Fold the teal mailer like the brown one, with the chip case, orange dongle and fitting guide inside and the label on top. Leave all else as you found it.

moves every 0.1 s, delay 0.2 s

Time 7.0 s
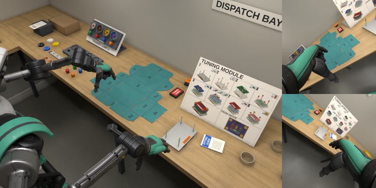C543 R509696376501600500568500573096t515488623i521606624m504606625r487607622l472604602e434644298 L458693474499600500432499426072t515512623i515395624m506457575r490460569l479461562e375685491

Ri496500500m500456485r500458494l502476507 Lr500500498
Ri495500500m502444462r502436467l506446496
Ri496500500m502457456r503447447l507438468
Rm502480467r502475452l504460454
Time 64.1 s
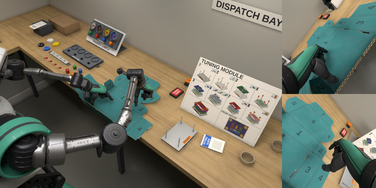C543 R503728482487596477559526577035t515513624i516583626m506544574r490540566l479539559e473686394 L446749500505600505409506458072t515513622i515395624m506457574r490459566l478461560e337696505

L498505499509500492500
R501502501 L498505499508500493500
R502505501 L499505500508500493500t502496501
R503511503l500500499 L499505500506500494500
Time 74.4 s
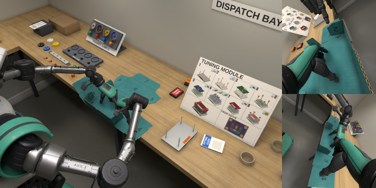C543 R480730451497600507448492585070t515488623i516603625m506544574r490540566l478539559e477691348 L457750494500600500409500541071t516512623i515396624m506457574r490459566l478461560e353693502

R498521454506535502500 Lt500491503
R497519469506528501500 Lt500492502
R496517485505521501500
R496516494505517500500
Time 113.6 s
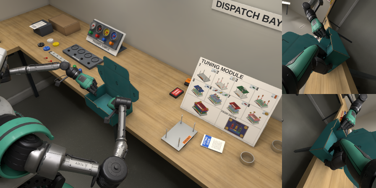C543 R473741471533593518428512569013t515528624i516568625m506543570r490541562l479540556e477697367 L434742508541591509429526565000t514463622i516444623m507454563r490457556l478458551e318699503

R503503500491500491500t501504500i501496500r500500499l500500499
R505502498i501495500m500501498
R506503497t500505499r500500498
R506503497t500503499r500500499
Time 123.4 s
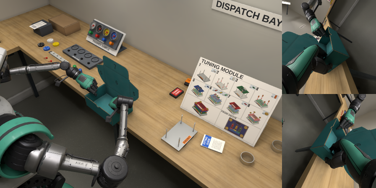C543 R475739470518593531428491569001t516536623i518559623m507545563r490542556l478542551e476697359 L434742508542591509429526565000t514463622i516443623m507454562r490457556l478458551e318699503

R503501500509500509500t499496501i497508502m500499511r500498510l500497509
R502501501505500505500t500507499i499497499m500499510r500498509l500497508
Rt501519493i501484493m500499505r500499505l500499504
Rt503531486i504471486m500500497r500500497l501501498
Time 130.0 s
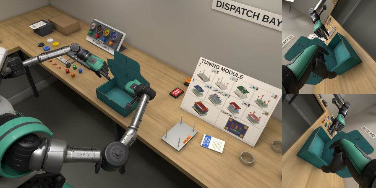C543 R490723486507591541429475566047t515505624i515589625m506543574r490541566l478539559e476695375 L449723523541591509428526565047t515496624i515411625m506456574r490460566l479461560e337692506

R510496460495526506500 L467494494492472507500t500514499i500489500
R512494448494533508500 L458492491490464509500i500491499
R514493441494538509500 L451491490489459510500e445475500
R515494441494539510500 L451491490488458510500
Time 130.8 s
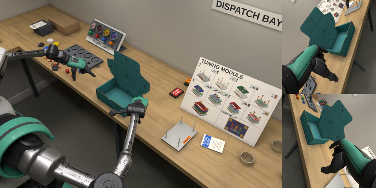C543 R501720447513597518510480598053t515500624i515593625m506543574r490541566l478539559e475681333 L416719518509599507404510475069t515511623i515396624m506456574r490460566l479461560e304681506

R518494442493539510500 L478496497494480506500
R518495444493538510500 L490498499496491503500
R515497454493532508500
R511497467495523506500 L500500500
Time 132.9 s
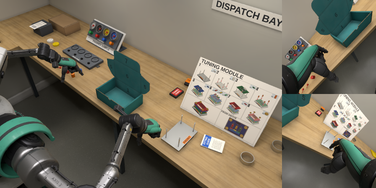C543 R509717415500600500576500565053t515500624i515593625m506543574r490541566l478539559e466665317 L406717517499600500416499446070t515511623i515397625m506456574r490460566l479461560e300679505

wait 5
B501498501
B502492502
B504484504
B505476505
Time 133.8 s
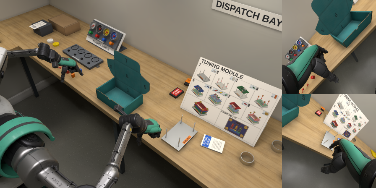C543 R510717415501600500576500565053t515500624i515593625m506543574r490541566l478539559e467665317 L406717517499600499416499446070t515512623i515398625m506456574r490460566l479461560e301679504

B507468507
L502499498 B509461509
B511455511
B512450512
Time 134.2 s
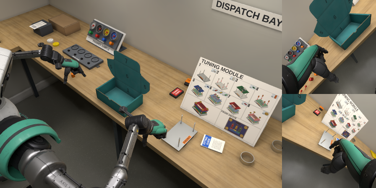C543 R520717411501600500574500567053t515500624i515593625m506543574r490541566l478539559e479665312 L415717511499600499417499445070t515512623i515398625m506456574r490460566l479461560e310679497

B513445513
B514440514
B516436515
B517432516
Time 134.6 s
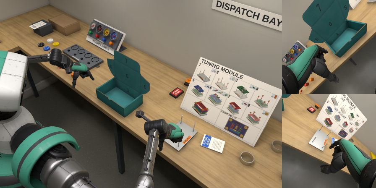C543 R539717406501600500572500569053t515500624i515593625m506543574r490541566l478539559e501665306 L430717502499600499419499442070t515512623i515398625m506456574r490460566l479461560e325678484

B517429517
B517427517
B518427517
B518427517
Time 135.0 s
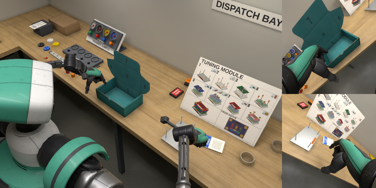C543 R561717401501600500569500572053t515500624i515593625m506543574r490541566l478539559e531665299 L448717493499600499421499438070t515512623i515398625m506456574r490460566l479461560e347678469

B518427517
B517428517
B517430516
B516434516
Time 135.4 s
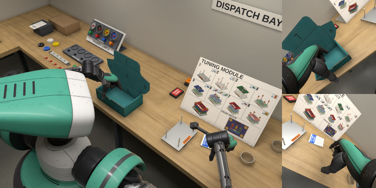C543 R587717396501600500566500576053t515500624i515593625m506543574r490541566l478539559e562665292 L470717482499600499424499435070t515512623i515398625m506456574r490460566l479461560e370678454

B515438515
B514442514
B512447512
R499499500 B511452511
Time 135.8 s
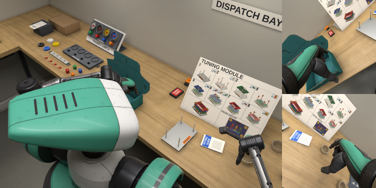C543 R611717393500600500562500578053t515500624i515593625m506543574r490541566l478539559e589665288 L490717474499600499427499432070t515512623i515398625m506456574r490460566l479461560e390678441

B510459509
B508465508
B506473506
B504480505
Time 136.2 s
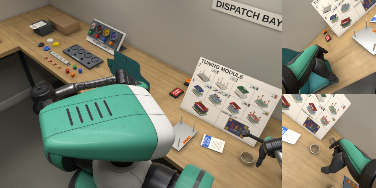C543 R628717391500600500560500580053t515500624i515593625m506543574r490541566l478539559e608665286 L504717468499600500429499429070t515512623i515398625m506456574r490460566l479461560e405678434

B503488503
hold
hold
hold
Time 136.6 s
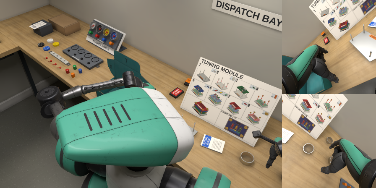C543 R634717390500600500559500581053t515500624i515593625m506543574r490541566l478539559e614665285 L510717466499600499430499429070t515512623i515398625m506456574r490460566l479461560e410678431

hold
hold
hold
hold
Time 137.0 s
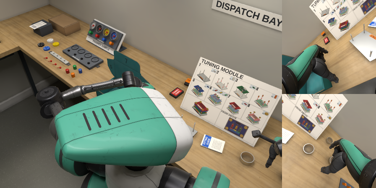C543 R633717391501600500559500581053t515500624i515593625m506543574r490541566l478539559e613665285 L509717467499600499430499429070t515512623i515398625m506456574r490460566l479461560e409678431

hold
hold
L511500495500498500500t500497501i500499500
L525501489500497500500t500498501i500498500
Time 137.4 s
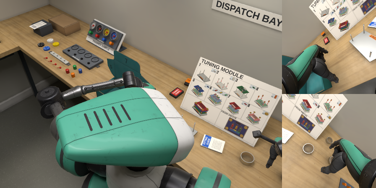C543 R634717391501600500559500581053t515500624i515593625m506543574r490541566l478539559e614665285 L509717466499600499430499429070t515512623i515398625m506456574r490460566l479461560e409678431

L543503481500495500500
L555504477500493500500
L561504473500491500500
L562504473500491500500e569511517
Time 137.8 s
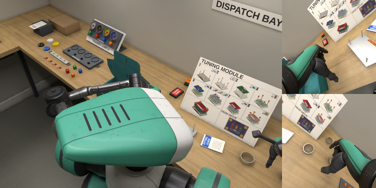C543 R634717391501600500559500581053t515500624i515593625m506543574r490541566l478539559e614665285 L521718461499600499434499425068t515510624i515398625m506456574r490460566l479461560e424684438

L561504473500491500500e570507511
L561504473500492500500e571505505
L561504472500492500500e571505498
L562504472500492499500e570503491
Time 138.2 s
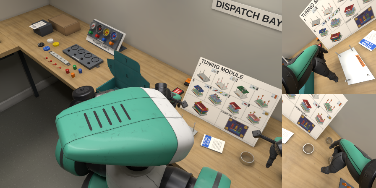C543 R634717391501600500559500581053t515500624i515593625m506543574r490541566l478539559e614665285 L546720450499600499444498417068t515510624i515398625m506456574r490460566l479461560e452688442

L561505472501492499500e568500484
L559509473501492499500e565499478
L554521476500495500500
L546533480500497500500
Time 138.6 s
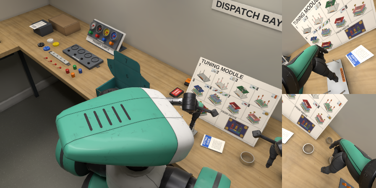C543 R634717391501600500559500581053t515500624i515593625m506543574r490541566l478539559e614665285 L573723438499600499455499411068t515510624i515398625m506456574r490460566l479461560e479688436

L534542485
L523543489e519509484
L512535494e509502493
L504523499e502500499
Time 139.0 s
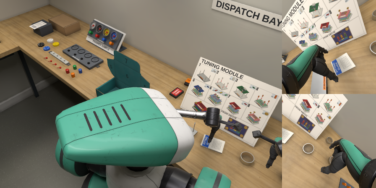C543 R634717390501600500559500581053t515500624i515593625m506543574r490541566l478539559e614665285 L587735431499600499457499410068t515510624i515398625m506456574r490460566l479461560e494692427

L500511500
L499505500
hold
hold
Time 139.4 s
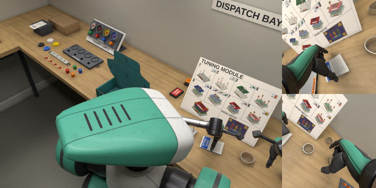C543 R634717391501600500559500581053t515500624i515593625m506543574r490541566l478539559e614665285 L589744430499600499457499410068t515510624i515398625m506456574r490460566l479461560e494692426

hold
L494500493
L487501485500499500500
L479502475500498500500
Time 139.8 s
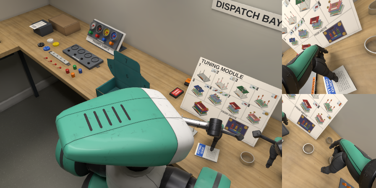C543 R634717391500600500559500581053t515500624i515593625m506543574r490541566l478539559e614665285 L589744430499600499457499410068t515510624i515398625m506456574r490460566l479461560e494692426

L476504470500497500500
L480510476
L488516485e495507499
L495515495e498503499
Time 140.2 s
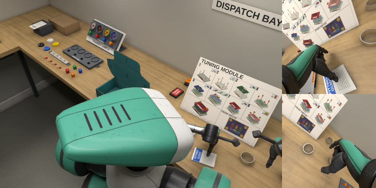C543 R634717391500600500559500581053t515500624i515593625m506543574r490541566l478539559e614665285 L581745420500600500460500408068t515510624i515398625m506456574r490460566l479461560e490696428

L499510498
L499508500
L499507499
hold
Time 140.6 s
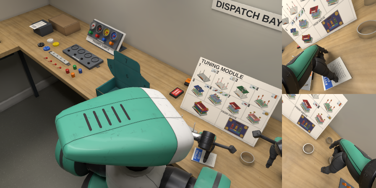C543 R634717390501600500559500581053t515500624i515593625m506543574r490541566l478539559e614665285 L579749418500600499460498408069t514511623i515398625m506456574r490460566l479461560e489697427

hold
L499505499502500500500t501499500
L499503499
L499502499
L499501499t501495501i500502500
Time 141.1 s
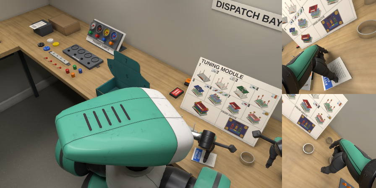C543 R634717391501600500559500581053t515500624i515593625m506543574r490541566l478539559e614665285 L579749418499600498460498408069t515511623i515398625m506456574r490460566l479461560e489697427

L499501499t500490501i500508500
Lt500487501i500511500
hold
Li500508491
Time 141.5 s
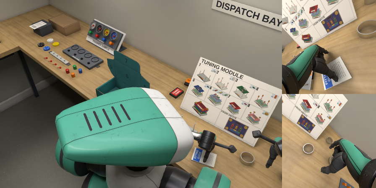C543 R634717390501600500559500581053t515500624i515593625m506543574r490541566l478539559e614665285 L579748418499600499460499408062t515507623i515405626m506456574r490460566l479461560e489697427

Lt501490499i500505493
Lt501488495i500504492
Lt500486489i500503494
Lt501489497i500504498m500500499
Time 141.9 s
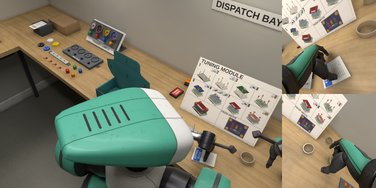C543 R634717390501600500559500581053t515500624i515593625m506543574r490541566l478539559e614665285 L579748417499600498460498408051t515502624i515415619m506456574r490460566l479461560e489696427

Lt500493504i500508496m500500497r500500498l500500498
L500499500t501493503i501509497r500500497l501500497
L499499500t501493500m500500497
L500497500i501503499m500500497r500500497l501499497
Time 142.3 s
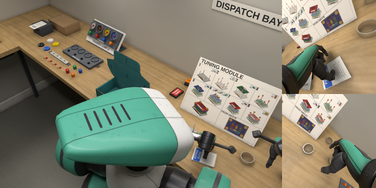C543 R634717390501600500559500581053t515500624i515593625m506543574r490541566l478539559e614665285 L579748418499600499460499408033t515488622i515424613m506456572r490460564l479460558e489696428

L501487501m500500497r500500497
L500475501m500500497l500500498
L494464504t500509498i499491501m500500505r500500505l500501504
L488457508t500506494e492482513
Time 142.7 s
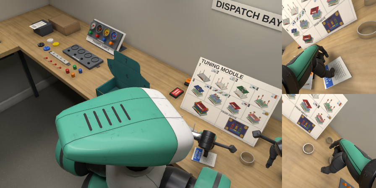C543 R634717391500600500559500581053t515500624i515593625m506543574r490541566l478539559e614665285 L579745418499600500460499408026t515482619i516427612m507456569r490460561l479460555e489695428

L477454515t500504498i499496501m500500505r499500504e481480519
L467456522500501500500t500496499i500504499m500500498r499499498l500500499
L457468530500504500500t499501497i499499500m500500501r499500500l500500501
L450482534500507501500i500497500m500500501r500500501l500500501
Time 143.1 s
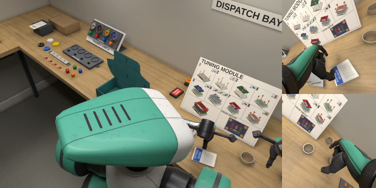C543 R634717390500600500559500581053t515500624i515593625m506543574r490541566l478539559e614665285 L571726424500600500460500408034t516487616i515421613m507456573r490460565l479461559e482688435

L446492537500509501500e433495518
L445494537500509500500e429493512
L445495538500510500500e427492505
L445495537500510501500e428492498
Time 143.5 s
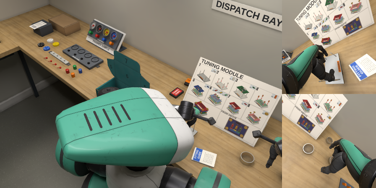C543 R634717391500600500559500581053t515500624i515593625m506543574r490541566l478539559e614665285 L553721436500600500451500413036t515489613i515418613m507457574r490460566l479461560e457686443

L445496537500509501500e430490491
L445496537500509500500e433488484
L445495538500509500500e436486479
L446495537500509500500e444485476
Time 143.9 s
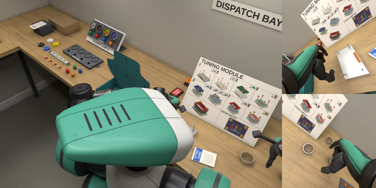C543 R634717391500600500559500581053t515500624i515593625m506543574r490541566l478539559e614665285 L529719453500600500439500421037t515489612i515418613m507456574r490460566l479461560e428682440

L456496530500508501500
L468497522500506500500
L484499512
hold
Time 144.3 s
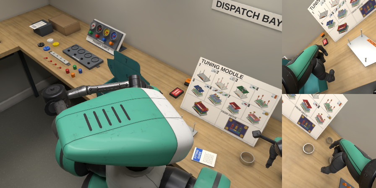C543 R634717391501600500559500581053t515500624i515593625m506543574r490541566l478539559e614665285 L511718466500600500430500428037t515489612i515418613m507456574r490460566l479461560e410677432

L500500500
hold
hold
L509500492500498500500t501504507i500494509
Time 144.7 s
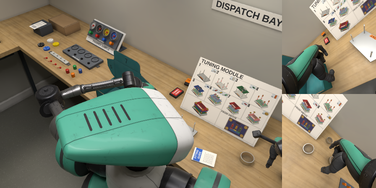C543 R634717391501600500559500581053t515500624i515593625m506543574r490541566l478539559e614665285 L509717467500600500430500429037t515489612i515418613m507456574r490460566l479461560e409676431

L521501483500496500500t501508511i500490512
L536503471500493500500t500514510i500485510
L546504463499491501500t500510506
L551504457499491500500t501506502i500495501e557513523
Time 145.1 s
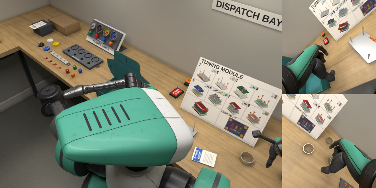C543 R634717391501600500559500581053t515500624i515593625m506543574r490541566l478539559e614665285 L514718463500600500433500426047t516495621i515409623m507456574r490460566l479461560e415679435

L552504457500490500500t502503500e563511520
L551504457500490500500t500502500e568510514
L551504457500490500500e572511508
L551504457500491500500e573509501
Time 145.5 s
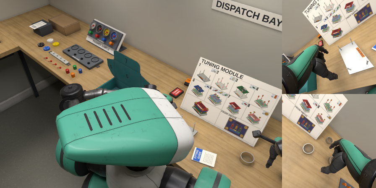C543 R634717391501600500559500581053t515500624i515593625m506543574r490541566l478539559e614665285 L534720446499600499443499418060t517504624i515401625m507456574r490460566l479461560e440684442

L551505457500491500500t499500500e573508494
L551505458500491500500e572506486
L550508458500491500500e567498482
L545521462500494500500e556496481
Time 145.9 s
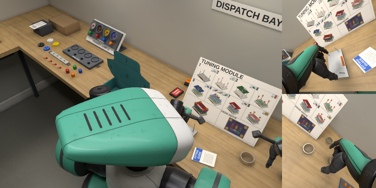C543 R634717391501600500559500581053t515500624i515593625m506543574r490541566l478539559e614665285 L557722427499600499456499410061t515505624i515401625m507456574r490460566l479461560e469687440

L538533468500496499500e543503480
L527542477e528514481
L519542484e517517484
L509534491
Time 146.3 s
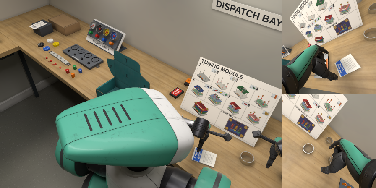C543 R634717390500600500559500581053t515500624i515593625m506543574r490541566l478539559e614665285 L572731414499600500462499407061t515505624i515401625m507456574r490460566l479461560e488688432

L503523497
L500510500
L499504500
hold
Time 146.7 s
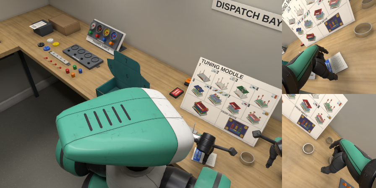C543 R634717391501600500559500581053t515500624i515593625m506543574r490541566l478539559e614665285 L575743411500600499462499407061t515505624i515401625m507456574r490460566l479461560e490693429

hold
hold
L499503501500501500500
L497507501
L496512501500501501500
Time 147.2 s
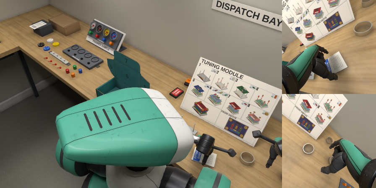C543 R634717391501600500559500581053t515500624i515593625m506543574r490541566l478539559e614665285 L575744411500600499462499408061t515505624i515401625m507456574r490460566l479461560e490693429

L497513500500501500500
L498511500
L499507500500501500500
hold
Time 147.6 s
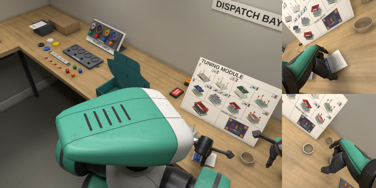C543 R634717391501600500559500581053t515500624i515593625m506543574r490541566l478539559e614665285 L574748411500600499461499408061t515505624i515401625m507456574r490460566l479461560e488695429

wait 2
L500501500
Lt500497500i500503500
Lt500492500i500509500
Lt500489497i500512494
Lt500488490i500513490
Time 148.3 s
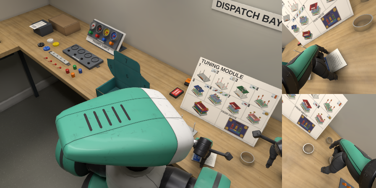C543 R634717390501600500559500581053t515500624i515593625m506543574r490541566l478539559e614665285 L574750411499600500460499408057t515502624i515403625m507456574r490460566l479461560e488695429

Lt500490492i500509495
Lt501492501i501505504m500500499r500500499l500500499
Lt500493507i501512507m500500497r500500497l501500497
Lt500492507i502515505
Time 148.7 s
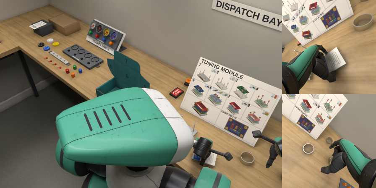C543 R634717391500600500559500581053t515500624i515593625m506543574r490541566l478539559e614665285 L574750411499600499460499408046t515494618i514409620m507456574r490460566l479461560e488695429

Lt500491503i501515501m500500497r500500497
L499502499t500488497i501514496m500500497r500500497l501500497
Lm500500497
hold
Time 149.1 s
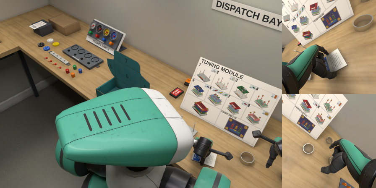C543 R634717391501600500559500581053t515500624i515593625m506543574r490541566l478539559e614665285 L574749411499600499460499408047t515496624i515412624m507456570r490460562l479461557e488695429

Lt501488498m500500497r500500497l500500498
Lt500491498m500500497l500500498
L500499501
L500497501m500500497r500499498l500499498
